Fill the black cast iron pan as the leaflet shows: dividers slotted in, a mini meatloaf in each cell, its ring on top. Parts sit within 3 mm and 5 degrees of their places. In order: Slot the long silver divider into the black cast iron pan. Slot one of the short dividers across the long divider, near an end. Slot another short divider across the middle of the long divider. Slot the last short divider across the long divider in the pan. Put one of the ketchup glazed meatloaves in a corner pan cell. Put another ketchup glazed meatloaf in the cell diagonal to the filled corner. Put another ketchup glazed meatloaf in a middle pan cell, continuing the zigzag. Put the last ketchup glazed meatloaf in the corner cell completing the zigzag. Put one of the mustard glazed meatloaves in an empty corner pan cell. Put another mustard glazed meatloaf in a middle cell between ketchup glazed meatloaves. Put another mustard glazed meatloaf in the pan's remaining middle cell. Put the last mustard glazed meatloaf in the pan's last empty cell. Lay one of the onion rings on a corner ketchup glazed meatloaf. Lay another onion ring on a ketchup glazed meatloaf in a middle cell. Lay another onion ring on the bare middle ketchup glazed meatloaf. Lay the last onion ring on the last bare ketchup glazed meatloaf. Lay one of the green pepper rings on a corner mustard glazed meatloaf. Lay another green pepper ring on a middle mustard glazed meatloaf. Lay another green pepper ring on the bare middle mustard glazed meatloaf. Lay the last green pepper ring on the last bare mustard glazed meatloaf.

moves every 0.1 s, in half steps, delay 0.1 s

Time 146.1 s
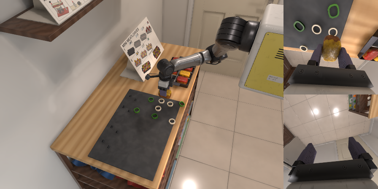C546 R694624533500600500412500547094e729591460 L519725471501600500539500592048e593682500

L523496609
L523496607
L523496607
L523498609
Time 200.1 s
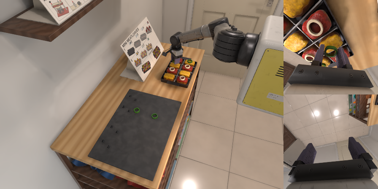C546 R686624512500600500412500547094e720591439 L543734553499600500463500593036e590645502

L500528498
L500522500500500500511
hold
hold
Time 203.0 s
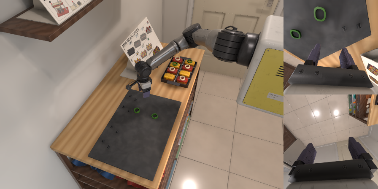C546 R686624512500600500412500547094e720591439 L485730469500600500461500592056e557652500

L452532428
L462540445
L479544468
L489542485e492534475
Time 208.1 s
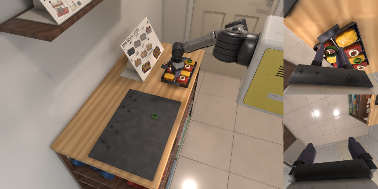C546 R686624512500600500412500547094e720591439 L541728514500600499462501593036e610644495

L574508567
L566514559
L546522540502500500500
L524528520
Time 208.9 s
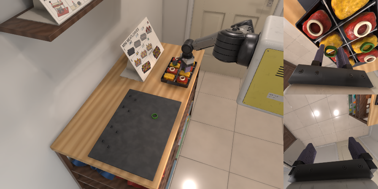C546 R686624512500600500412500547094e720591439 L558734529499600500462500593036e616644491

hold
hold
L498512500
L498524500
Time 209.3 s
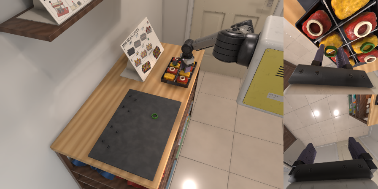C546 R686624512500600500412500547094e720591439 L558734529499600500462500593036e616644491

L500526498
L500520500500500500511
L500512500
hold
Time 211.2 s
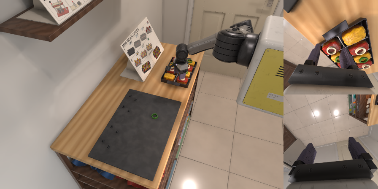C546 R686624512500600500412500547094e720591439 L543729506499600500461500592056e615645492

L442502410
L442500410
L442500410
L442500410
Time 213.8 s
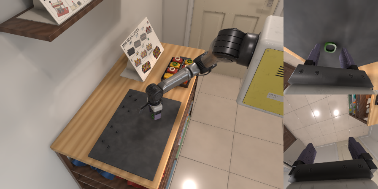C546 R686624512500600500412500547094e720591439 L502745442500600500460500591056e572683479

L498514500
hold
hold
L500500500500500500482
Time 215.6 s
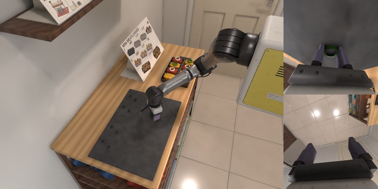C546 R686624512500600500412500547094e720591439 L502748441500600500460500592036e572684478

L504448515
L510438527
L517442547500502500500
L523452565
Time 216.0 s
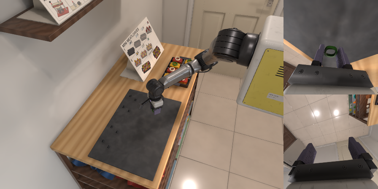C546 R686624512500600500412500547094e720591439 L503737446500600500460500592036e574679482

L531466586
L534478599
L536488606
L537492608
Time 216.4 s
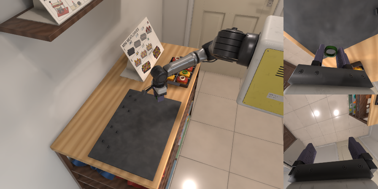C546 R686624512500600500412500547094e720591439 L510730464500600500461500592036e583669490

L537494608500504502500
L537494608
L537494608500504500500
L536494607
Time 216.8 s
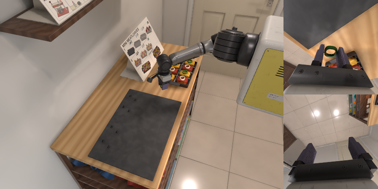C546 R686624512500600500412500547094e720591439 L518729487499600500462500593036e594658494

L536496607
L536498607
L536504604
L533510594
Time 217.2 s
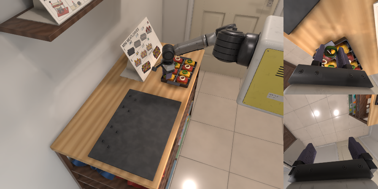C546 R686624512500600500412500547094e720591439 L525728510500600499463500593036e599651496

L523522567
L513528538
L505526514
L501516502
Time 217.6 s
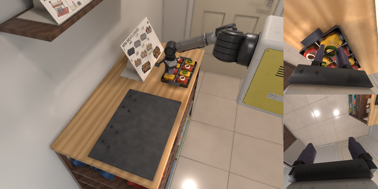C546 R686624512500600500412500547094e720591439 L530733523500600500463500593036e599651497

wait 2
L500500500
hold
L500502500
L500512500
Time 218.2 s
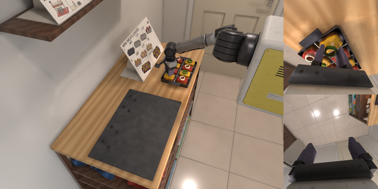C546 R686624512500600500412500547094e720591439 L530734523500600500463500593036e598652496

L500524500
L500526500
L500520500500500500511
L500512500
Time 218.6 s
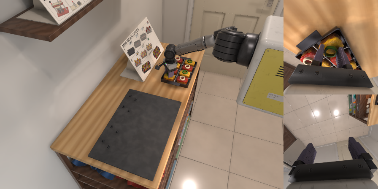C546 R686624512500600500412500547094e720591439 L530739523500600500463500593036e597654496

hold
hold
hold
hold
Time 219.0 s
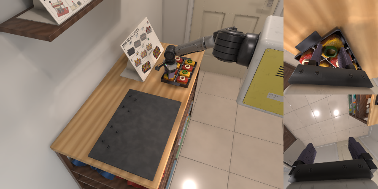C546 R686624512500600500412500547094e720591439 L530740523500600500463500593047e597655495

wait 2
L500480500
L500456500500500500540
L502428507500500498540
L503410511500500498540
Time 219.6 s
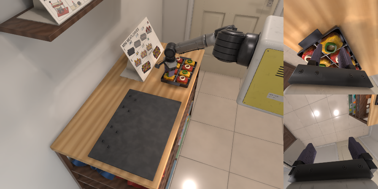C546 R686624512500600500412500547094e720591439 L530733523500600500463500593048e598652496

L508402525500500500540
L514406536498500500533
L516424543
L514444543500500500500
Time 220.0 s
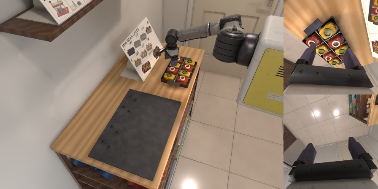C546 R686624512500600500412500547094e720591439 L532713529500600500463500593084e602640499

L511466530
L508482518
L504494509
L501498502
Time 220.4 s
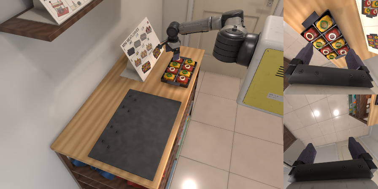C546 R686624512500600500412500547094e720591439 L534707535500600500463500593094e604635500

hold
hold
hold
hold
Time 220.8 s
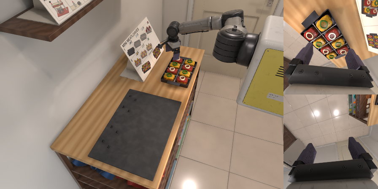C546 R686624512500600500412500547094e720591439 L534707535500600500463500593094e604634500

hold
hold
hold
hold
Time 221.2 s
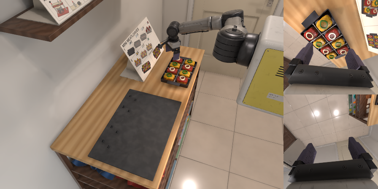C546 R686624512500600500412500547094e720591439 L534707535500600500463500593094e604634500

done
